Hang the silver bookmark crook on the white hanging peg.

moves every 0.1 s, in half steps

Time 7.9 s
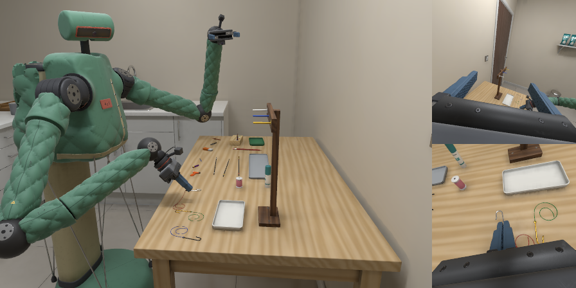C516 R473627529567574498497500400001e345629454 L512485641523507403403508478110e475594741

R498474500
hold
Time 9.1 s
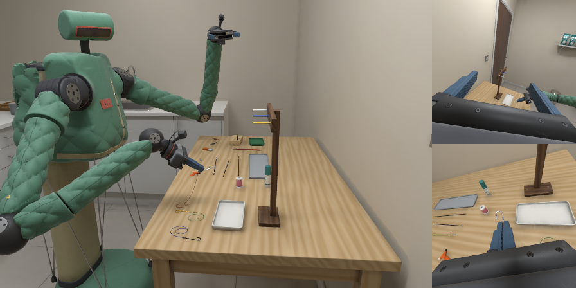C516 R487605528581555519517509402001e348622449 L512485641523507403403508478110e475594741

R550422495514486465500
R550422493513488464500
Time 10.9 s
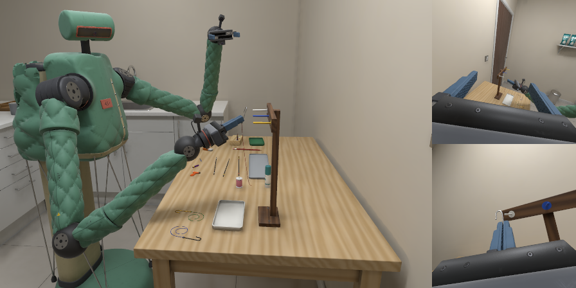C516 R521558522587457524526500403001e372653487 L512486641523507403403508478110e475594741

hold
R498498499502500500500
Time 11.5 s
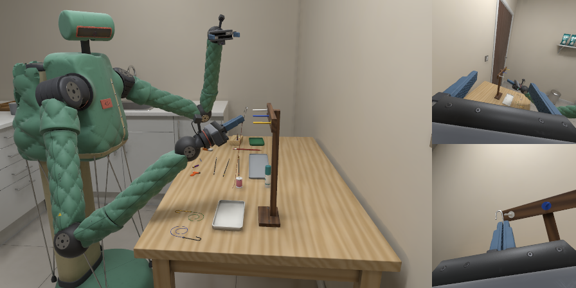C516 R522557522587457523526500403001e373654488 L512486641523507403403508478110e475594741

hold
hold
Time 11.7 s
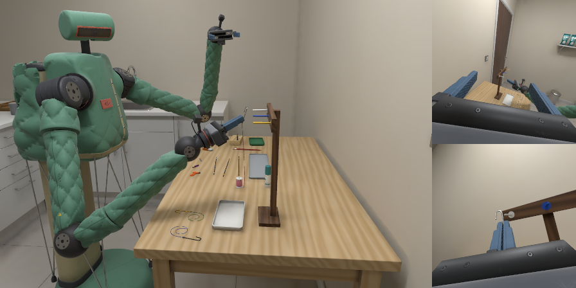C516 R521557522587457523526500403001e373654488 L512486641523507403403508478110e475594741

hold
hold
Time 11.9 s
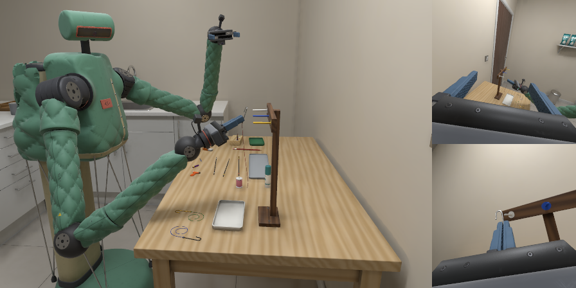C516 R521557522587457523526500403001e373654488 L512486641523507403403508478110e475594741

hold
hold
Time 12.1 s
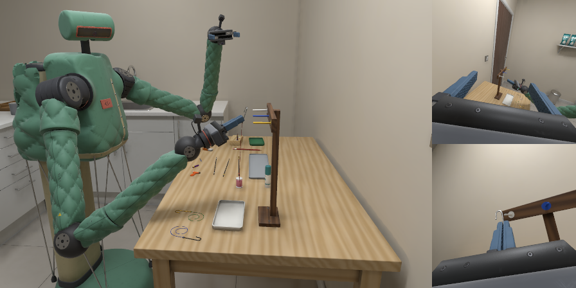C516 R521557522587457523526500403001e373654488 L512486641523507403403508478110e475594741

hold
hold
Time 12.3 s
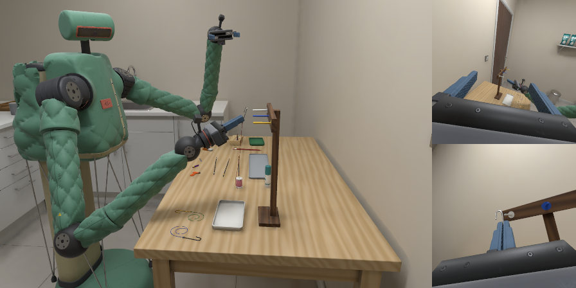C516 R521557522587457523526500403001e373654488 L512486641523507403403508478110e475594741

hold
R509498496
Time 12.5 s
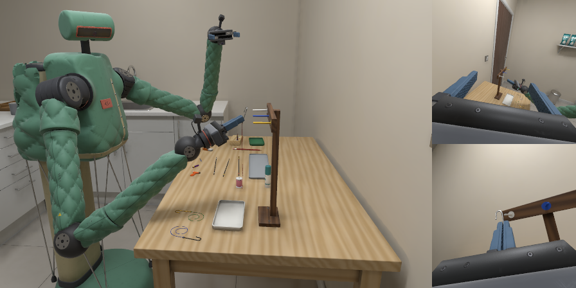C516 R521557522587457523526500403001e373654488 L512486641523507403403508478110e475594741

R521498493e523492494
R525498494e529492499
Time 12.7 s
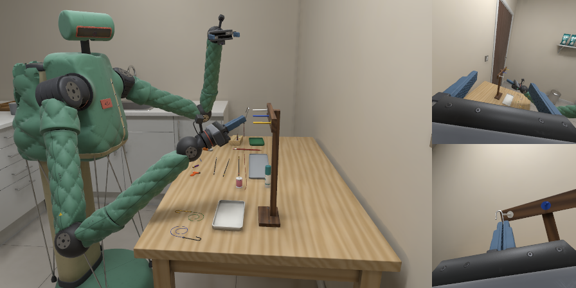C516 R524558521587457523526500403001e374653487 L512485641523507403403508478110e475594741

R524498496e530494503
R524498496e527492499
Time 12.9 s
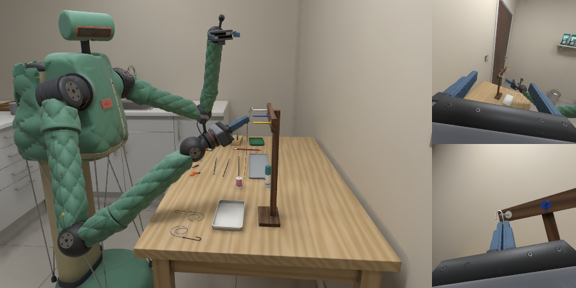C516 R526558521587457523526500403001e377653488 L512486641523507403403508478110e475594741

R524498496e526490495
R522498496e523488494
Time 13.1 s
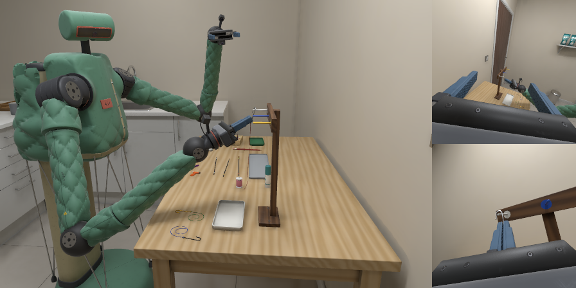C516 R529558520587457523526500403001e379652487 L512485641523507403403508478110e475594741

R517500496e521490495
R512502497e515492494
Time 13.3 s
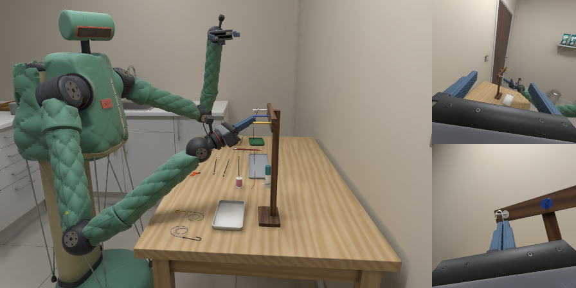C516 R532558520587457523526500403001e380651487 L512486641523507403403508478110e475594741

R507504496e509494494
R501502498e507494494
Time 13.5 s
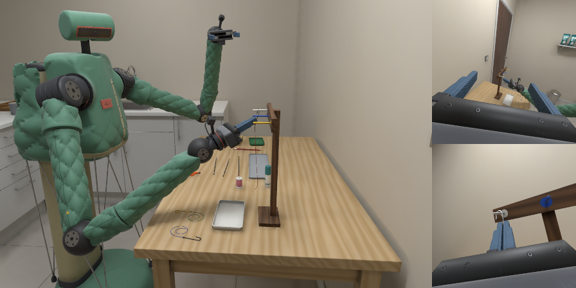C516 R533559520587457523526500403001e381651487 L512486641523507403403508478110e475594741

Re505496497
hold
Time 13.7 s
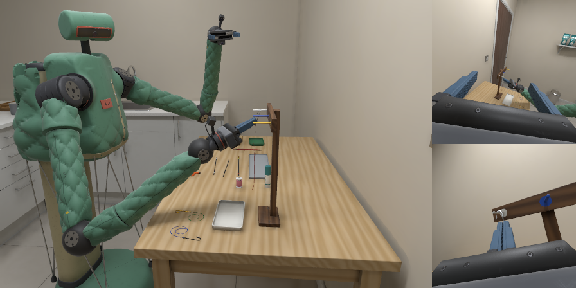C516 R533559520587457523526500403001e381651487 L512486641523507403403508478110e475594741

hold
hold
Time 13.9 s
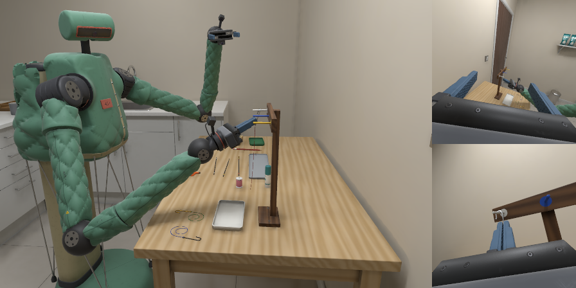C516 R533559520587457523526500403001e381651487 L512485641523507403403508478110e475594741

hold
hold
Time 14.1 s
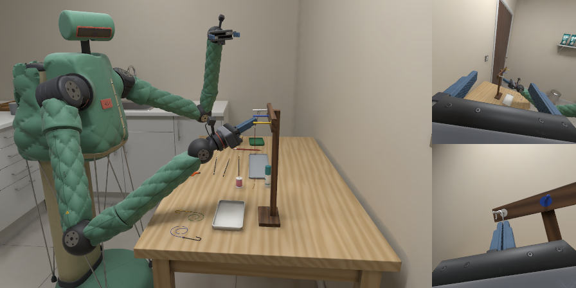C516 R533559520587457523526500403001e381651487 L512486641523507403403508478110e475594741

hold
hold
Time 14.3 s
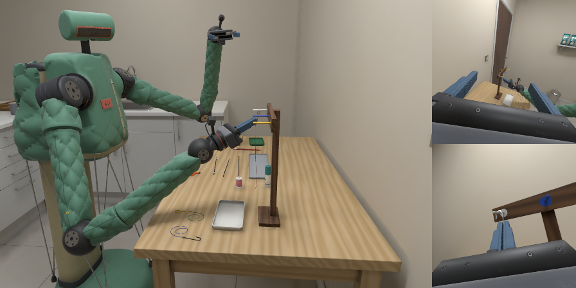C516 R533559520587457523526500403001e381651487 L512486641523507403403508478110e475594741

hold
hold
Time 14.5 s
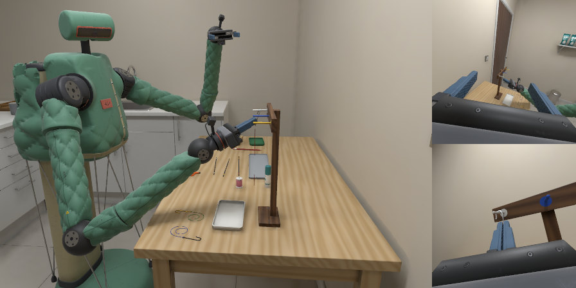C516 R533559520587457523526500403001e381651487 L512486641523507403403508478110e475594741

hold
hold
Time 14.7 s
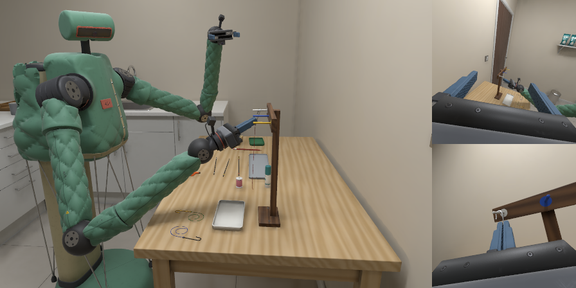C516 R533559520587457523526500403001e381651487 L512486641523507403403508478110e475594741

hold
hold
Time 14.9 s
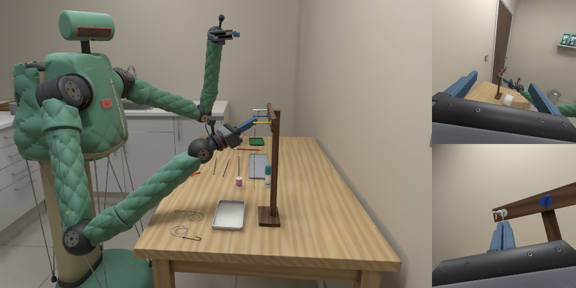C516 R533559520587457523526500403001e381651487 L512486641523507403403508478110e475594741

hold
hold
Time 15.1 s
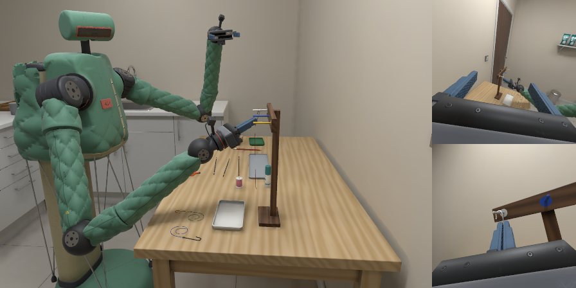C516 R533559520587457523526500403001e381651487 L512486641523507403403508478110e475594741

hold
hold
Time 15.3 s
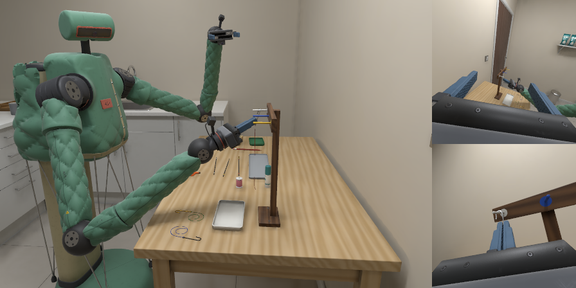C516 R533559520587457523526500403001e381651487 L512486641523507403403508478110e475594741

hold
hold
R498498499500500500539
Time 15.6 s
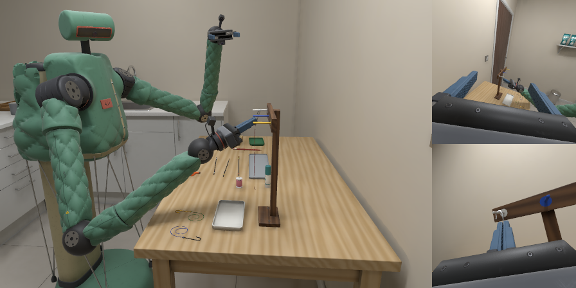C516 R533559520587457523526500403001e381651487 L512486641523507403403508478110e475594741

hold
hold
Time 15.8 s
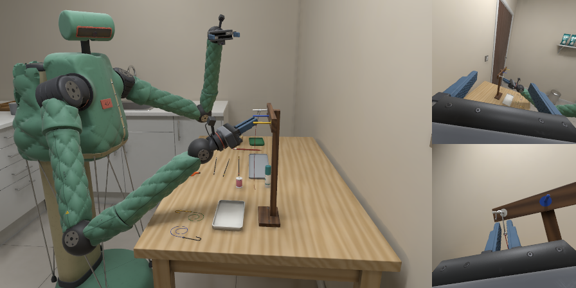C516 R533559520587457523526500403024e381651487 L512486641523507403403508478110e475594741

hold
hold
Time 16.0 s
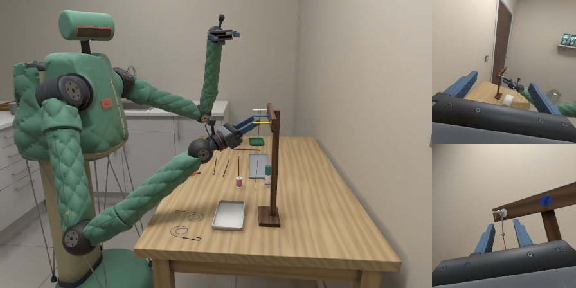C516 R533559520587457523526500403040e381651487 L512486641523507403403508478110e475594741

hold
R487496499500500500506
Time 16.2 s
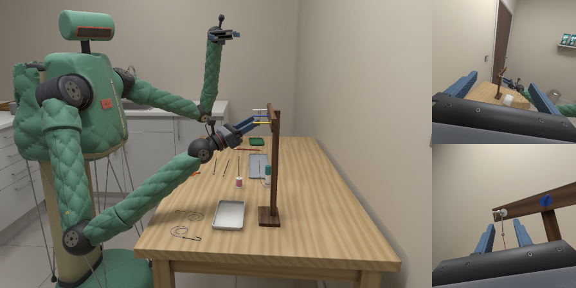C516 R533559520587457523526500403040e381651487 L512486641523507403403508478110e475594741

R469496502
R445498504500500500516
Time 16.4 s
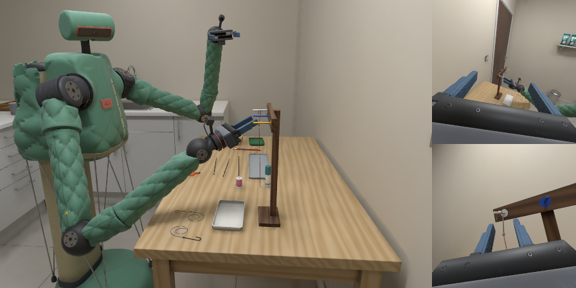C516 R531559520587457523526500403045e379651487 L512486641523507403403508478110e475594741

R421498508
R411496508500500500509
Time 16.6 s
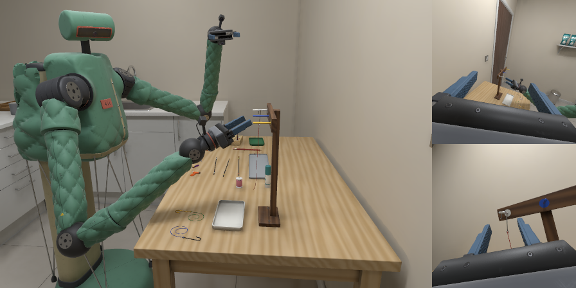C516 R523559520587457523526500403056e373654488 L512486641523507403403508478110e475594741

R411498508
R423498507500500498505
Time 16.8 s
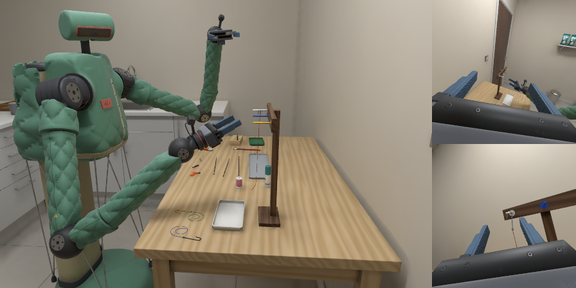C516 R514559522588458523526500403065e366656490 L512485641523507403403508478110e475594741

R439498505
R459498502
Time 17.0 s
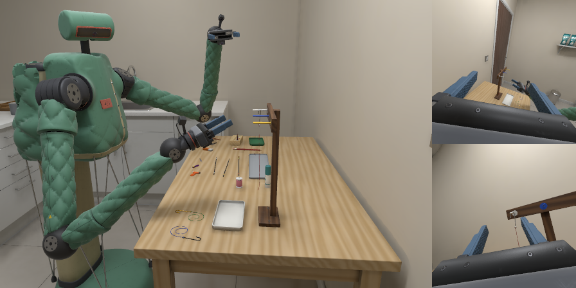C516 R508559522587457523526500403070e360658491 L512485641523507403403508478110e475594741

R480498501
hold
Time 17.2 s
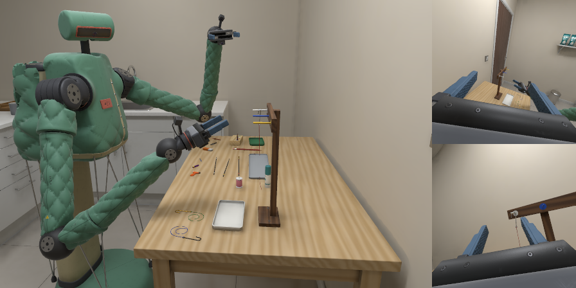C516 R505559523587457523526500403070e358658491 L512486641523507403403508478110e475594741

hold
hold
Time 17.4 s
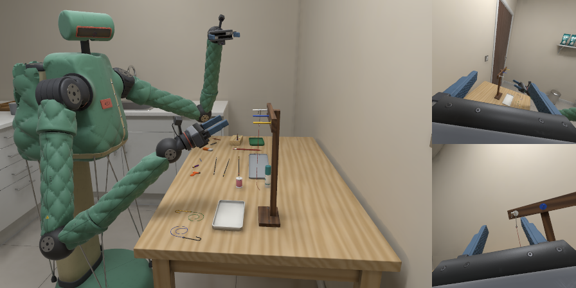C516 R505559523587457523526500403070e358658491 L512486641523507403403508478110e475594741

hold
hold
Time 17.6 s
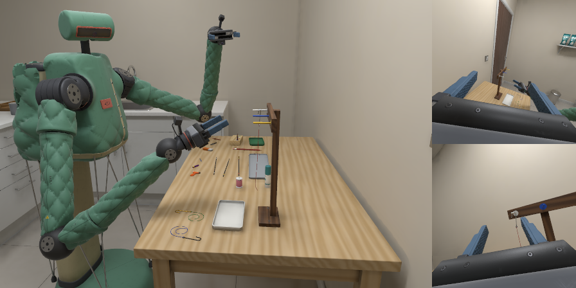C516 R505559523587457523526500403070e358658491 L512486641523507403403508478110e475594741

R498498499
hold
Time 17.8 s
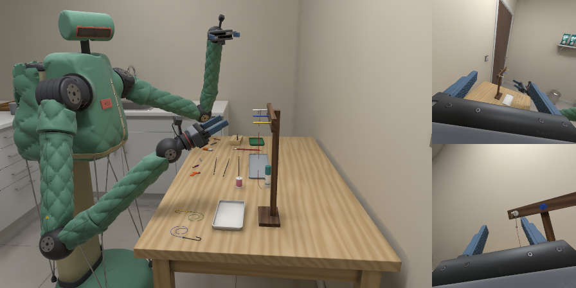C516 R505559523587457523526500403070e358658491 L512485641523507403403508478110e475594741

hold
hold
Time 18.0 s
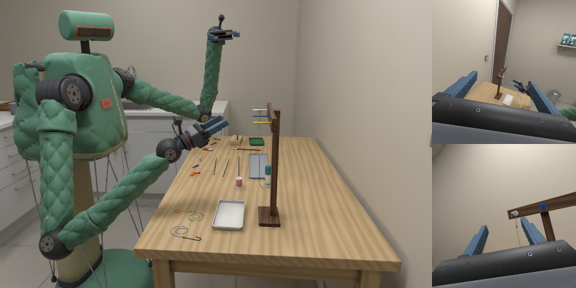C516 R505559523587457523526500403070e358658491 L512486641523507403403508478110e475594741

hold
hold
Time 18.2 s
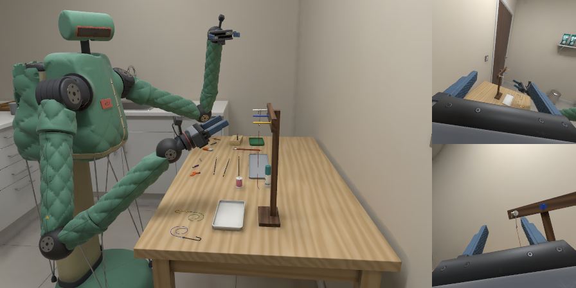C516 R505559523587457523526500403070e358658491 L512486641523507403403508478110e475594741

hold
hold
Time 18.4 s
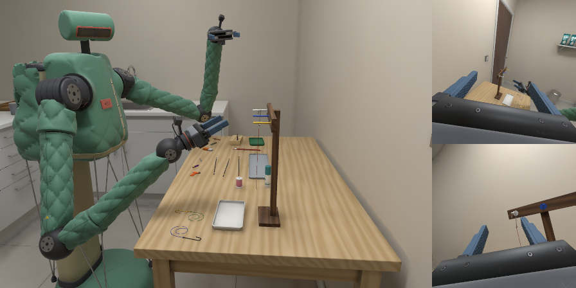C516 R505559523587457523526500403070e358658491 L512486641523507403403508478110e475594741

hold
hold
